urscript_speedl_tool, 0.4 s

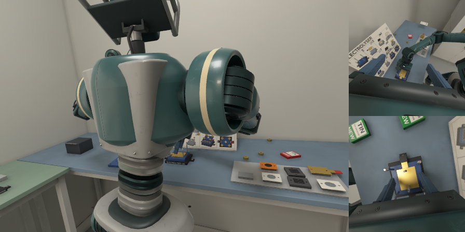R -8 358 884, -32 94 12, 35 0 94, 63. L -100 -9 868, 83 56 0, -8 12 -99, 110. Base. Camera 419, -2 20 98, 100 8 0

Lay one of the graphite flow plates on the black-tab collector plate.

speedl(in_tool([-0.081, -0.011, -0.156, -0.13, 0.01, 0.37]), a=5) # right
rq_move(91) # right
speedl(in_tool([0.000, 0.000, 0.000, 0.00, 0.00, 0.00]), a=5) # left
rq_move(0) # left
set_base([0.000, 0.000, 0.000])
